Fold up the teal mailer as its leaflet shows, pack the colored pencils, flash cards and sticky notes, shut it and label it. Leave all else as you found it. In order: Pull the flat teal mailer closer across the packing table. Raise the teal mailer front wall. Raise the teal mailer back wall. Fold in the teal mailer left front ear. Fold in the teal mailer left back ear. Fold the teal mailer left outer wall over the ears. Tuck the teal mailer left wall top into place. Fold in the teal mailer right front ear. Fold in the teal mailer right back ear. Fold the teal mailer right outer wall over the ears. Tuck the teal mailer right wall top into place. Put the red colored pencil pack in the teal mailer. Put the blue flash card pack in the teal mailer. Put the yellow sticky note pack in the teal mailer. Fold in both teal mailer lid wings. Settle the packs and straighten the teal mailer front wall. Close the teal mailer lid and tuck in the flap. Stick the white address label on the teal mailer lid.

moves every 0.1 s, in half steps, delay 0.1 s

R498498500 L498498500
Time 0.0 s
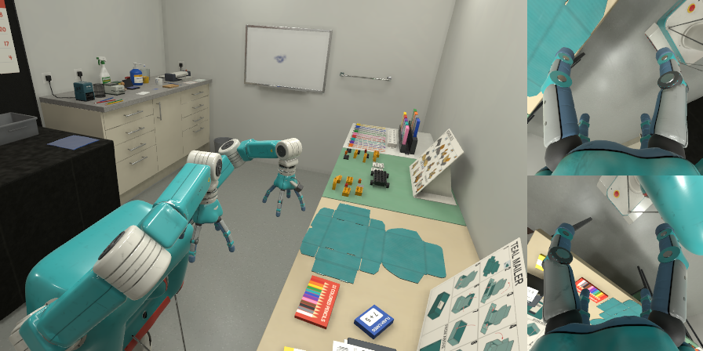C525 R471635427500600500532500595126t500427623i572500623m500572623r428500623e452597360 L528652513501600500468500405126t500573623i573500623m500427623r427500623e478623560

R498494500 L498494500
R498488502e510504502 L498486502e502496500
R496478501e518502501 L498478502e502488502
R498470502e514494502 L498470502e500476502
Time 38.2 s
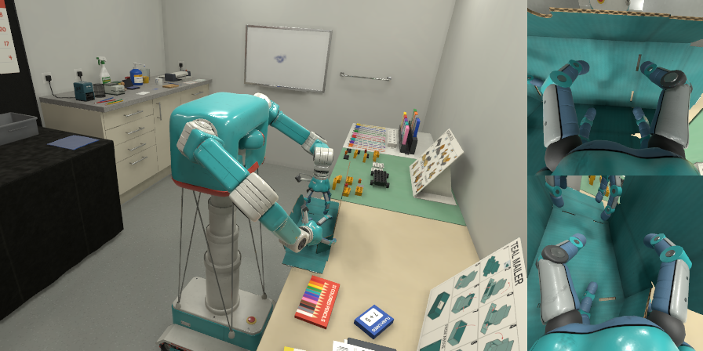C525 R564673504559532574568529433102t500443623i556500623m500558623r449500624e501601430 L566667549498599490446507584091t500552624i552500624m500447623r449500624e568630629

Rr470500491 L521484601464450518500
Rr469500491 L518500609462438520500
Rr468500490 L510508605459432523500
Rr467500490 L500510593459432525500
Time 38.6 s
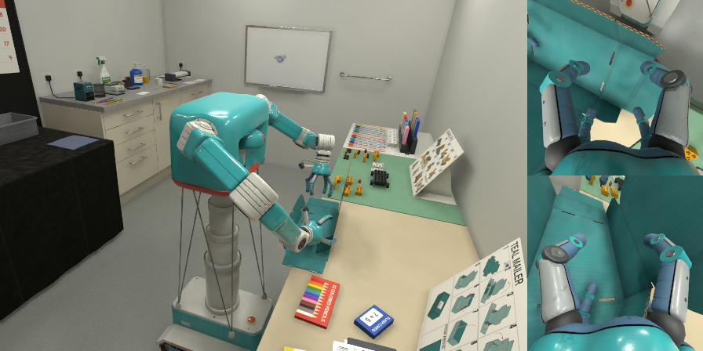C525 R564673504559532574568530433102t500443623i556500623m500558623r449500624e501601430 L570664571495592460416517552090t500552624i552500623m500448623r448500623e552634664

Rm500494501r467500489 L482514560460444521500
Rr466500489 L463520528463456514500
Rm500494500r465500488 L456520511468468507500e390534536
Rr464500488 L459516505475478504500
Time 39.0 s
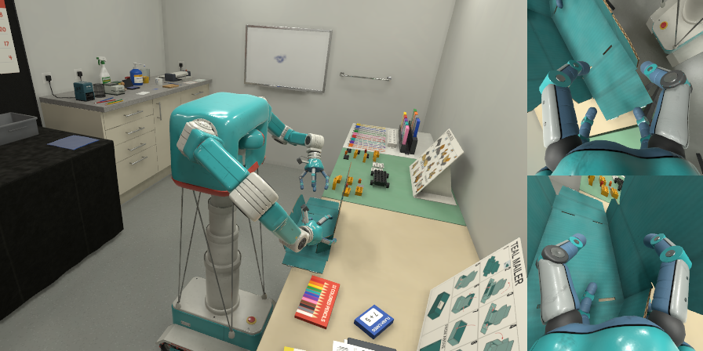C525 R564672504559532574568530433102t500443623i556500623m500558623r448500624e501601430 L565667582503576435401513510090t500552624i552500623m500448623r448500623e526639680

Rm500494500r464500487 L475508502486488502500
Rr463500487
Rm500493501r462500486 L500502498
hold
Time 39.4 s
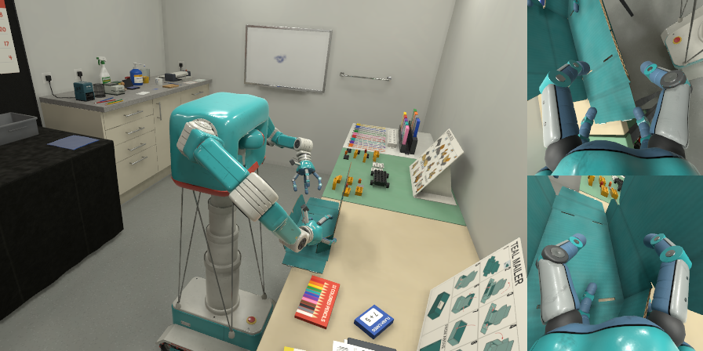C525 R564672504559531574568530433101t500443623i556500623m500557623r448500624e501601430 L561668582508569428401513501090t500552624i552500623m500448623r448500623e519641682

Rr461500485 L501502496t500498500i498500500m500502500r502500500
Rr460500485 L498510479504500501500t500494500i490500500m500509500r509500500
Rr460500484 L499520461506500501500t500498500i498500500m500502500r502500500
Rr459500484 L513518462506498501500t500493499i489500499m500511499r511500499
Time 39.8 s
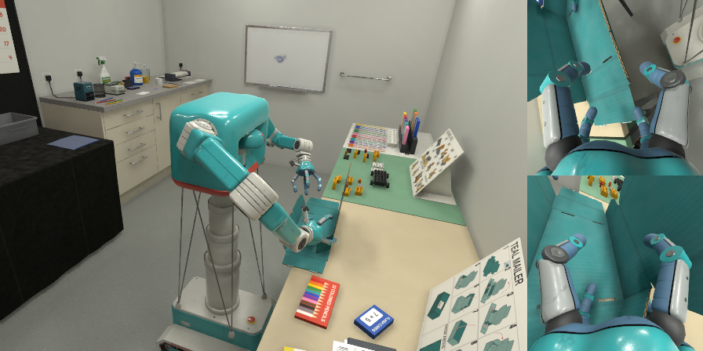C525 R564672504559531574568530433101t500443623i556500623m500557623r447500624e501601430 L560670579508570429401513501083t500549624i547500623m500452623r452500623e521645678

Rr459500484 L529510473504496501500t500502500i503500500m500497500r497500500
Rr458500483 L553504477502494500500t500502500m500497500
L570500473500494500500
Rr457500482 L562500468497490504500
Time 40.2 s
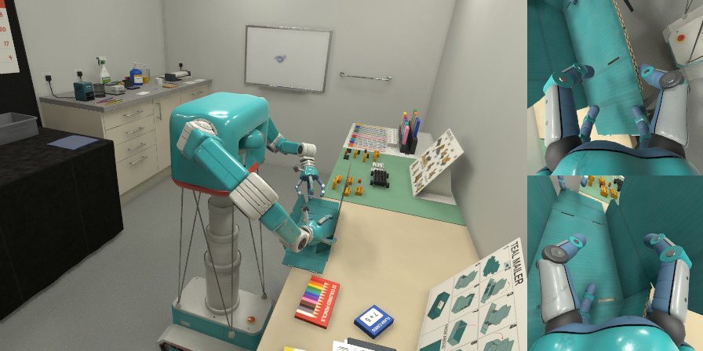C525 R564672504559531574568530433101t500443623i556500623m500557623r447500624e501601430 L568672572510572431401512498085t500550623i547500623m500452623r452500623e529648670

Rm500493501 L543500463495488507500
L524498453495492507500i501500500
L512496443495500507500
L497498437494508509500t500498500
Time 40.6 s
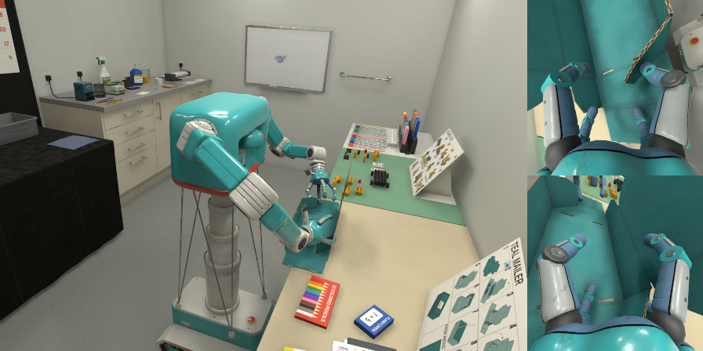C525 R564672504559531574568530433101t500443623i556500623m500557623r447500624e501601430 L576672563510570429401507493087t500551623i549500623m500451623r450500623e535651660

L483500434496518513500
L470502438496530510500
L467500446499536504500
L477498472500526502500
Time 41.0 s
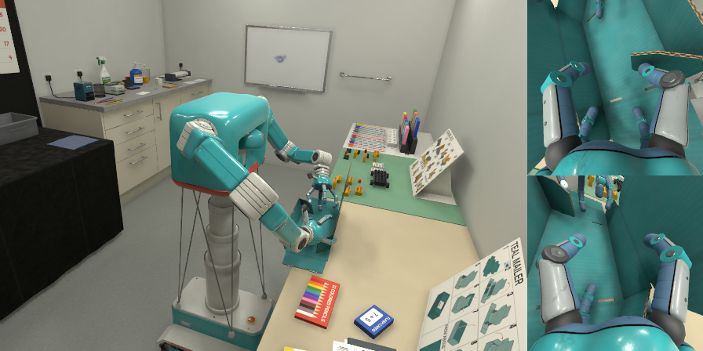C525 R564672504559531574568530433101t500443623i556500623m500557623r447500624e501601430 L571672550493568427400500510084t500549623i549500623m500451623r450500623e542651650

L495498503
L522498548500488500500
L543496582500476498500t500501500
Rm500493501 L546498587500476500500
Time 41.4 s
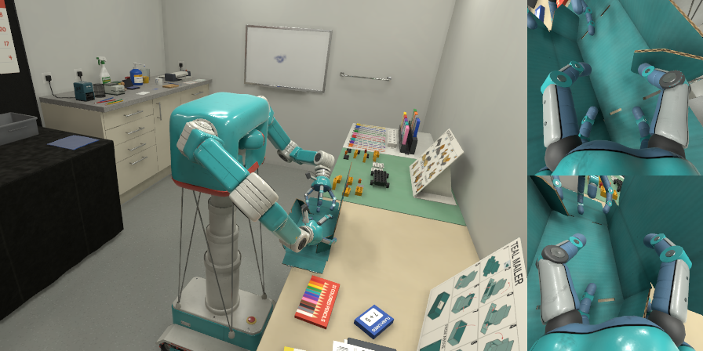C525 R564672504559531574568530433101t500443623i556500623m500557623r447500624e501601430 L572672554492568427401500511084t500549623i549500623m500451623r450500623e540650656

L542500574500484500500
L540498548500492500500
L543498524500500500500
L550502503502518500500
